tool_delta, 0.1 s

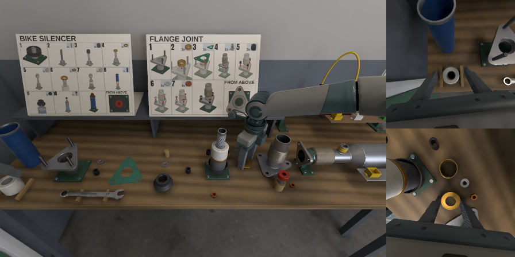R 207 581 494, 1 100 0, 69 0 73, 55. L -626 516 383, -3 91 41, 100 0 9, 80. Base. Head 0 40. Camera 594, 0 64 77, 100 0 0

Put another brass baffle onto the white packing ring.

R500500487500500500490 B500500500
